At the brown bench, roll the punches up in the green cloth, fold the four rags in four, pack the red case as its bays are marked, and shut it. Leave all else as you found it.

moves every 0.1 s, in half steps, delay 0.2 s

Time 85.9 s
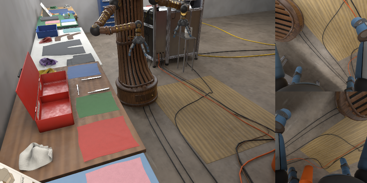C531 R497681759500600500589500546195t500390679i646500657m500609679r356500660e397616751 L622661844500600500589499546195t500610679i646500657m500390679r354500657e642605949

hold
hold
hold
hold
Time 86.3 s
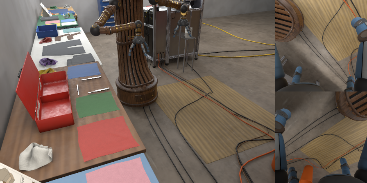C531 R497681759500600500589500546195t500390679i646500657m500609679r356500660e397616751 L623661845500600500589500546195t500610679i646500657m500390679r354500657e642605949

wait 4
R501500503 B500500500
hold
hold
L501502503
hold
B501500499
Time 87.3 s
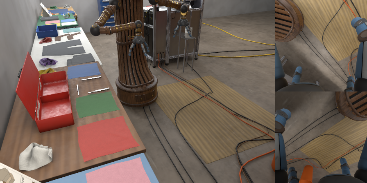C531 R497681759500600500589500546195t500390679i646500657m500609679r356500660e398616750 L623661845500600500589500546195t500610679i646500657m500390679r354500657e642605949

B503499499
B504499499
hold
hold
L502502507
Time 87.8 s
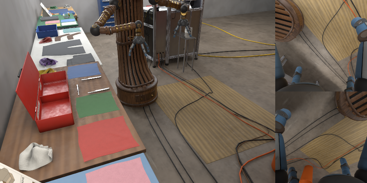C531 R497681758500600500589500546195t500390679i646500657m500609679r356500660e398616750 L623661844500600501589499546195t500610679i646500657m500390679r354500657e642605948

hold
hold
hold
hold
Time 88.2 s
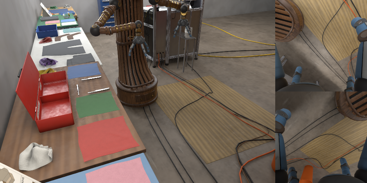C531 R497681758500600500589500546195t500390679i646500657m500609679r356500660e398616749 L623661844500600500589499546195t500610679i646500657m500390679r354500657e642605949

R501500503 L501502503 B500500500
hold
hold
hold
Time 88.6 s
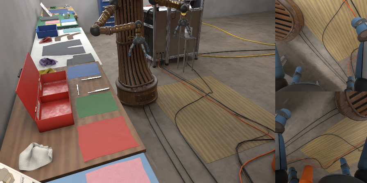C531 R497681758500600500589500546195t500390679i646500657m500609679r356500660e398616749 L623661844500600500589499546195t500610679i646500657m500390679r354500657e642605949

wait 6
R501500503 B500500500
hold
hold
L501502503
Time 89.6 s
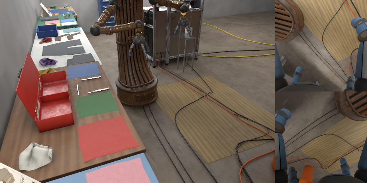C531 R497681758500600500589500546195t500390679i646500657m500609679r356500660e398616749 L623661844500600500589499546195t500610679i646500657m500390679r354500657e642605949

hold
hold
B502500499
B504499499
B505499499
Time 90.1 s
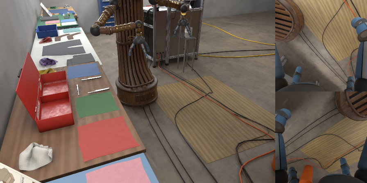C531 R497681758500600500589500546195t500390679i646500657m500609679r356500660e398616749 L623661844500600500589499546195t500610679i646500657m500390679r354500657e642605949

hold
hold
hold
hold
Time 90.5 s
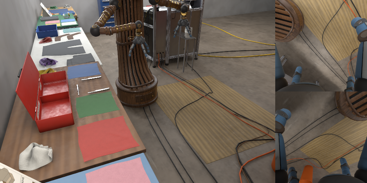C531 R497681756500600500589500546195t500390679i646500657m500609679r356500660e398616748 L623661842500600501589499546195t500610679i646500657m500390679r354500657e642605948

hold
hold
hold
R501500503 L501502503 B500500500
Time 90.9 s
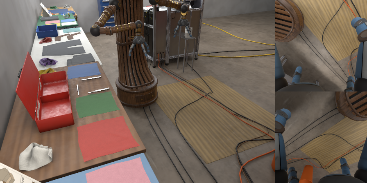C531 R497681757500600500589500546195t500390679i646500657m500609679r356500660e398616748 L623661843500600500589499546195t500610679i646500657m500390679r354500657e641605949

hold
hold
hold
hold
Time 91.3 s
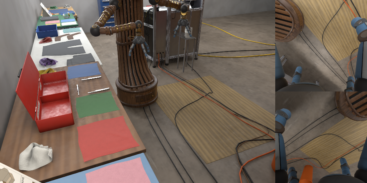C531 R497681757500600500589500546195t500390679i646500657m500609679r356500660e398616748 L623661843500600500589499546195t500610679i646500657m500390679r354500657e641605949

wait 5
R501500503 B500500500
hold
hold
L501502503
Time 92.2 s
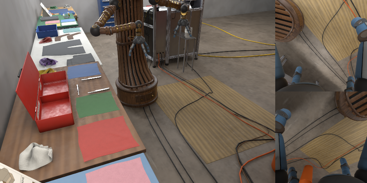C531 R497681757500600500589500546195t500390679i646500657m500609679r356500660e398616747 L623661844500600500589499546195t500610679i646500657m500390679r354500657e641605949

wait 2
R501496503 L503498503
R501488503e469486514 L503490503e518482468
R501476503e468472516 L501480503e519470467
R503466503e468462516 L501470503e519460467
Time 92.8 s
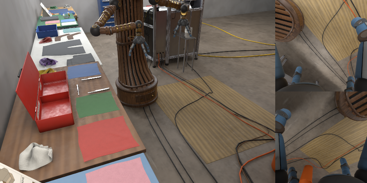C531 R497680757500600500589500546195t500390679i646500657m500609679r356500660e398616747 L623660844500600500589499547195t500610679i646500657m500390679r354500657e642604949

R503458503e469456514 L501460503e519454467
R501450503e468450512 L501450503e521448465
R501448503e468452512 L501450503e521448465
R501454503e467456513 L501456503e520452465
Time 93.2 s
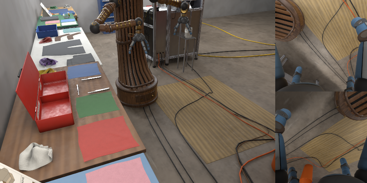C531 R498673757500600500589500546195t500390679i646500657m500609679r356500660e398608747 L623653844500600500589500546195t500610679i646500657m500390679r354500657e641597949

R503460503e467458515 L501462503e520454465
R503460503e467458515 L503462503e520454465
R503460503e467456515 L503462503e520454465
R501458503e465454515 L501460503e520452465
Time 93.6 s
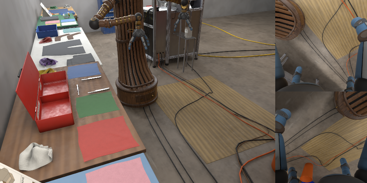C531 R497662757500600500589500546195t500390679i646500657m500609679r356500660e399598747 L623642844500600500589499547195t500610679i646500657m500390679r354500657e642587949

R501458503e465454515 L501460503e520452465
R501458503e465456515 L501460503e520452465
R503460503e465456515 L503462503e520454465
R503460503e464458516 L503462503e520454463
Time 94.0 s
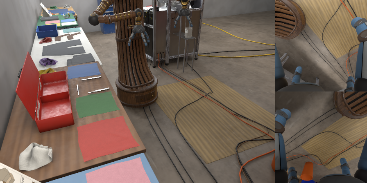C531 R497653757500600500589500546195t500390679i646500657m500609679r356500660e399589747 L623633844500600500589499546195t500610679i646500657m500390679r354500657e642578949

R501458503e464456516 L501460503e520454463
R501458503e464454516 L501460503e520452463
R501458503e464454516 L501460503e520452463
R503456503e465452515 L503458503e522450463
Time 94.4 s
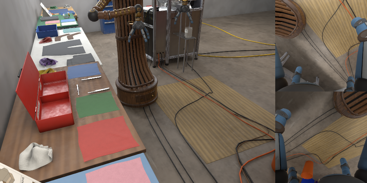C531 R497644757500600500589500546195t500390679i646500657m500609679r356500660e399580747 L623624844500600500589499546195t500610679i646500657m500390679r354500657e641569949

R503458503e465454515 L503460503e520452463
R503466503e463458518 L503468503e520456463
R501476503e461466519 L501480503e518466462
R501488503e461480518 L501490503
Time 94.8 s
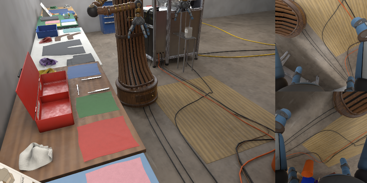C531 R498634757500600500589500546195t500390679i646500657m500609679r356500660e399570747 L623614844500600500589499546195t500610679i646500657m500390679r354500657e641559949

hold
hold
hold
hold
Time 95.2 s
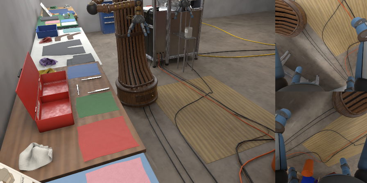C531 R497631757500600500589500546195t500390679i646500657m500609679r356500660e399566747 L622611844500600500589500546195t500610679i646500657m500390679r354500657e641555949

hold
R507498505 B500498499
R511498504 B499496499
R511500504 B498494499
R508502501
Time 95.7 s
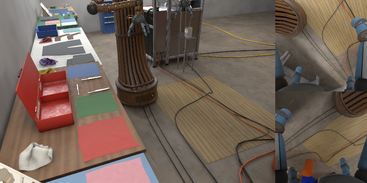C531 R498631757500600500589500547195t500390679i646500657m500609679r356500660e399566747 L622611844500600500589500546195t500610679i646500657m500390679r354500657e641555949

hold
hold
hold
L503504499 B500500500
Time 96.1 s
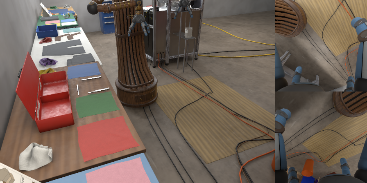C531 R498630757500600500589500546195t500390679i646500657m500609679r356500660e400566746 L622611844500600500588500547195t500610679i646500657m500390679r354500657e641555948

hold
L505504498
hold
hold
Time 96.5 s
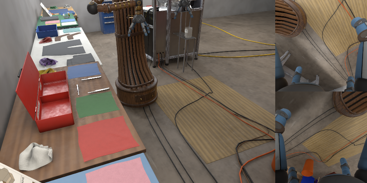C531 R498631757500600500589500547195t500390679i646500657m500609679r356500660e400566746 L622611844500600500588500547195t500610679i646500657m500390679r354500657e641555948

hold
hold
hold
hold
hold
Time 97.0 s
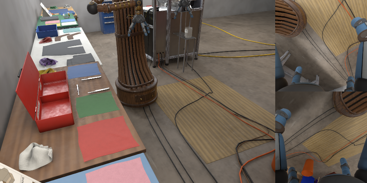C531 R498630757500600500588500547195t500390679i646500657m500609679r356500660e399566746 L622611844500600500588500547195t500610679i646500657m500390679r354500657e641555948

L504504500 B500500500
hold
hold
hold
hold
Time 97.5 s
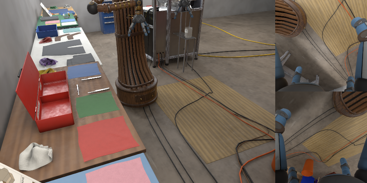C531 R498630757500600500588500547195t500390679i646500657m500609679r356500660e400566746 L622611845500600500588500547195t500610679i646500657m500390679r354500657e641555948

hold
B501499499
B502497499
B504495499
B505494499
B505494499
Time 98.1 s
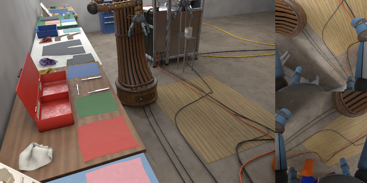C531 R498630757500600500588500547195t500390679i646500657m500609679r356500660e399566746 L622611844500600500588500547195t500610679i646500657m500390679r354500657e641555947

hold
R502502501
hold
hold
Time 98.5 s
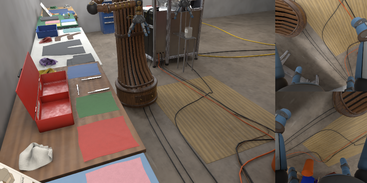C531 R498631754500600500588500547195t500390679i646500657m500609679r356500660e399566743 L621611842500600500588499547195t500610679i646500657m500390679r354500657e640554945

hold
L503504499
hold
hold
